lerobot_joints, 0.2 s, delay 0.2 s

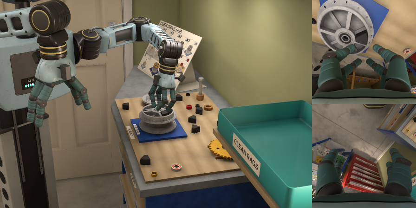R joints 132 17 -125 49 -48 102 114, 560 -191 372, 0 0 -100, 0 100 0, 112, tips 19 -66 131, 19 66 131, -19 66 131, -19 -66 131. L joints 71 97 -70 123 -76 85 16, 345 358 137, -3 -21 -98, 99 -17 0, 38, tips 19 27 131, 19 -27 131, -19 -13 128, -19 13 128. Torso joints 718. Base. Camera 1347 -639 785, -65 64 -41, 70 72 0
{"right_j1.pos": 131.7, "right_j2.pos": 17.0, "right_j3.pos": -125.4, "right_j4.pos": 49.4, "right_j5.pos": -47.5, "right_j6.pos": 101.8, "right_j7.pos": 114.3, "right_grip.pos": 100, "right_thumb_x.pos": 18.6, "right_thumb_y.pos": -65.9, "right_thumb_z.pos": 131.2, "right_index_x.pos": 18.6, "right_index_y.pos": 65.7, "right_index_z.pos": 131.2, "right_middle_x.pos": -18.6, "right_middle_y.pos": 65.7, "right_middle_z.pos": 131.2, "right_ring_x.pos": -18.6, "right_ring_y.pos": -65.7, "right_ring_z.pos": 131.2, "left_j1.pos": 70.6, "left_j2.pos": 97.3, "left_j3.pos": -70.4, "left_j4.pos": 123.3, "left_j5.pos": -76.3, "left_j6.pos": 85.4, "left_j7.pos": 15.9, "left_grip.pos": 34, "left_thumb_x.pos": 19.1, "left_thumb_y.pos": 26.9, "left_thumb_z.pos": 130.9, "left_index_x.pos": 18.6, "left_index_y.pos": -26.9, "left_index_z.pos": 131.0, "left_middle_x.pos": -18.6, "left_middle_y.pos": -13.4, "left_middle_z.pos": 127.8, "left_ring_x.pos": -18.6, "left_ring_y.pos": 13.3, "left_ring_z.pos": 128.0, "t1.pos": 717.7, "forward.pos": 0.0, "left.pos": 0.0, "turn_left.pos": 0.0}

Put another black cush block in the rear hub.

{"right_j1.pos": 131.7, "right_j2.pos": 17.0, "right_j3.pos": -125.4, "right_j4.pos": 49.5, "right_j5.pos": -47.5, "right_j6.pos": 101.8, "right_j7.pos": 114.3, "right_grip.pos": 100, "right_thumb_x.pos": 18.6, "right_thumb_y.pos": -65.8, "right_thumb_z.pos": 131.2, "right_index_x.pos": 18.6, "right_index_y.pos": 65.7, "right_index_z.pos": 131.2, "right_middle_x.pos": -18.6, "right_middle_y.pos": 65.7, "right_middle_z.pos": 131.2, "right_ring_x.pos": -18.6, "right_ring_y.pos": -65.7, "right_ring_z.pos": 131.2, "left_j1.pos": 74.6, "left_j2.pos": 75.5, "left_j3.pos": -72.5, "left_j4.pos": 118.8, "left_j5.pos": -80.5, "left_j6.pos": 90.8, "left_j7.pos": 15.7, "left_grip.pos": 55, "left_thumb_x.pos": 19.1, "left_thumb_y.pos": 38.9, "left_thumb_z.pos": 130.9, "left_index_x.pos": 18.6, "left_index_y.pos": -38.9, "left_index_z.pos": 131.0, "left_middle_x.pos": -18.6, "left_middle_y.pos": -38.4, "left_middle_z.pos": 130.5, "left_ring_x.pos": -18.6, "left_ring_y.pos": 38.3, "left_ring_z.pos": 130.8, "t1.pos": 718.1, "forward.pos": 0.0, "left.pos": 0.0, "turn_left.pos": 0.0}
